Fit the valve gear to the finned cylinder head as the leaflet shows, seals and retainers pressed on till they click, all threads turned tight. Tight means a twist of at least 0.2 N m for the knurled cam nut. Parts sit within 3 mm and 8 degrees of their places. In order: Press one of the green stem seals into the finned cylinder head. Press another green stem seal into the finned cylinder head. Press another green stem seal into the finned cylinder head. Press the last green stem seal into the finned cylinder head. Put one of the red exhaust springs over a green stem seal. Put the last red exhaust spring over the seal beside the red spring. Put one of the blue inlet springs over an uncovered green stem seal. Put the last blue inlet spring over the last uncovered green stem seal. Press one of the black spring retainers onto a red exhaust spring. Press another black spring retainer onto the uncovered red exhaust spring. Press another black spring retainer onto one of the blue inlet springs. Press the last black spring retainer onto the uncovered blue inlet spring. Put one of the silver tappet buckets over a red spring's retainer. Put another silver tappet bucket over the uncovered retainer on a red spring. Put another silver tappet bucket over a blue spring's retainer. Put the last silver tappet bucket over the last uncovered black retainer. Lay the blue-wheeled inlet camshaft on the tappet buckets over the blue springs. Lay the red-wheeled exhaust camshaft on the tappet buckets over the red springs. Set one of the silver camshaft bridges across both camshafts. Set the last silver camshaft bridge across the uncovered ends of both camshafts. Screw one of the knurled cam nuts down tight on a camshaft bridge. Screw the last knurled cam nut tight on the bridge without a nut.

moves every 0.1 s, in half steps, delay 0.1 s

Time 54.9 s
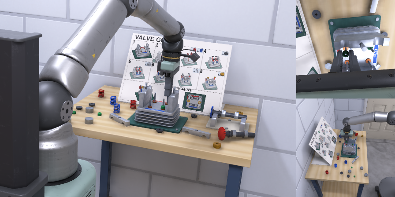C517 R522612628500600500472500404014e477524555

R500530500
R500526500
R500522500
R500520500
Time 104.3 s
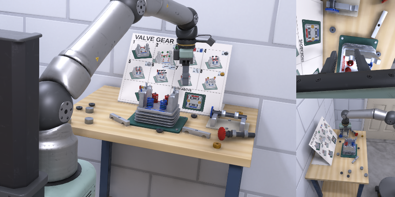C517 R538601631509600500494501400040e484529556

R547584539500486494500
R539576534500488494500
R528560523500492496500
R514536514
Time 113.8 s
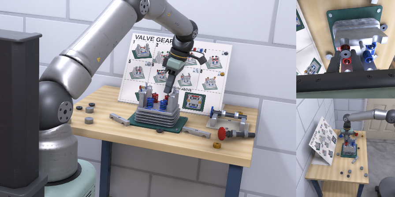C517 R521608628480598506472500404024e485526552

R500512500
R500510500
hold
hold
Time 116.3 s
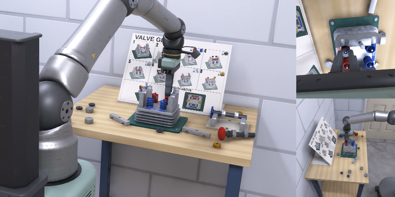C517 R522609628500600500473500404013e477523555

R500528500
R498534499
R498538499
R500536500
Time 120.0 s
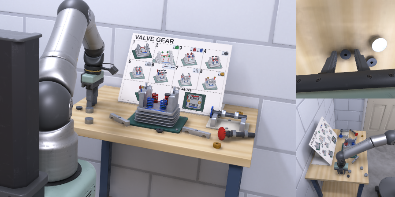C517 R450634653500600500473500404040e444538571

R500500500500502500460
hold
hold
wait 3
R515484495
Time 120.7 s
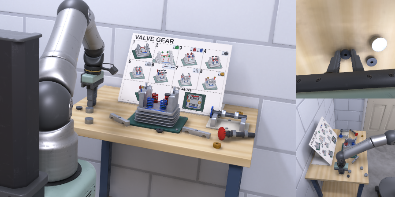C517 R450634653500600500472500404023e444538571

R529464490
R552450481
R567446476
R579444472
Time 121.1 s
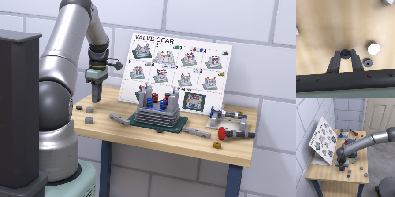C517 R456628651500600500472500404023e447533568

R579446472
R579448472
R579448472
R579450472
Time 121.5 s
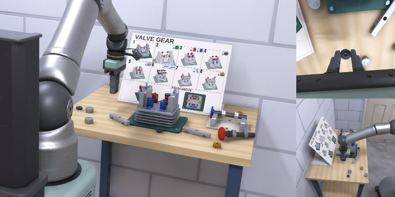C517 R474616645500600500472500404023e454524562

R581450472
R581450470
R581452470
R581454470
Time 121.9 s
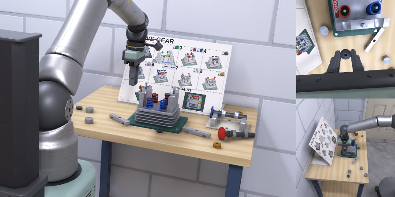C517 R492604638500600500472500404023e462519557

R579462472
R561496478e536502490
R539534487
R519552494
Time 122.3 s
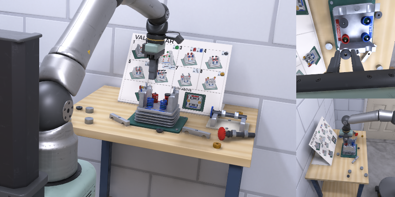C517 R508598632500600500472500404023e470518553

R505548498
R500528500
hold
hold
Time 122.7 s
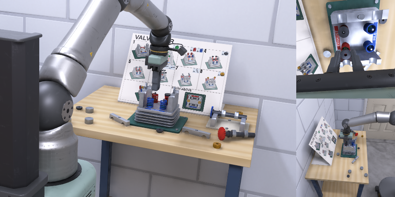C517 R510607631500600500472500404023e472521555

hold
R500504500
R498508499
R498514499
R500514500
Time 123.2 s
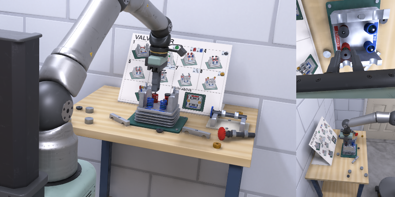C517 R510608631500600500472500404023e472521555

R502512501
R500508500
R500504500
hold
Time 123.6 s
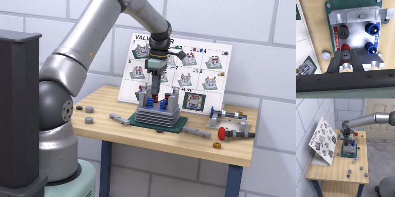C517 R510611631500600500472500404024e472521555

hold
hold
R500500500500500500510
R500500500500500500509
hold
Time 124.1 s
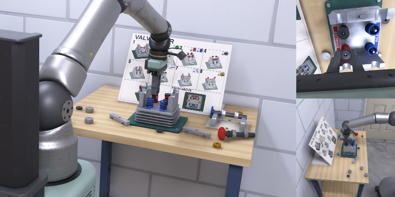C517 R510611631500600500472500404025e472522555

hold
R500492500
R500482500
R500480500
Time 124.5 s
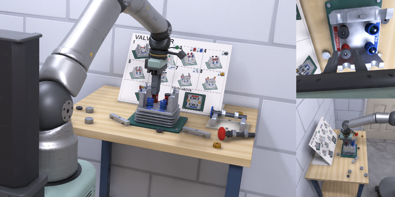C517 R510610631500600500472500404033e472521555

R500488500
R500494500
hold
hold
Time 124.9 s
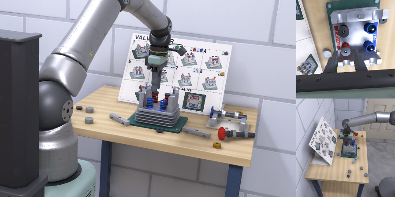C517 R510607631500600500472500404033e471520555

R500502500500500500481
hold
R500500500
hold
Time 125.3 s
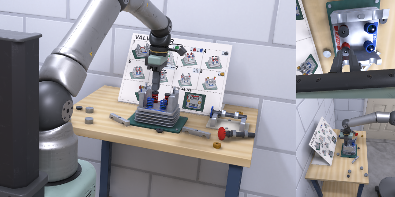C517 R510607631500600500472500404014e471520555

R500502500
R500512500
R500522500
R500524500
R500524500
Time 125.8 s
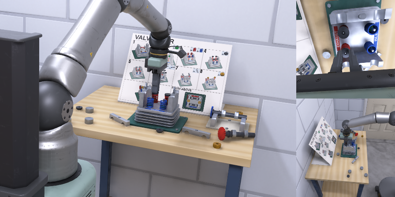C517 R510609631500600500472500404014e472521555

R500528500
R500534500
R500536500
hold
hold
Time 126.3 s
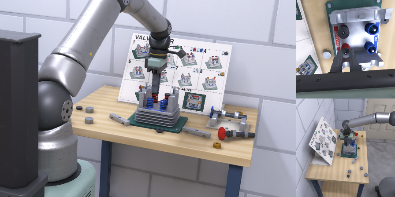C517 R510609631500600500472500404014e472521555

R500516500
R500494500
R496470499
R489444500
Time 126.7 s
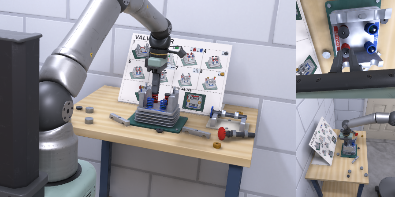C517 R510608631500600500472499404014e472521555

R466432505
R442434508
R419454512
R406478512500498500527
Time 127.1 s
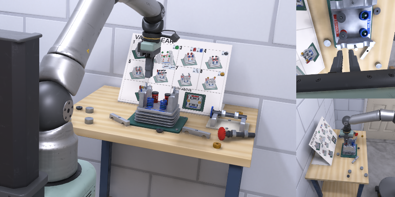C517 R501594633500600500472500404014e467516552

R399500514
R399512514
R401524512
R404532511
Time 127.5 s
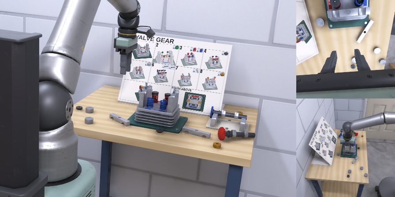C517 R479595636500600500473500404041e457512551

R406538512
R406544512
R410550512
R415556511
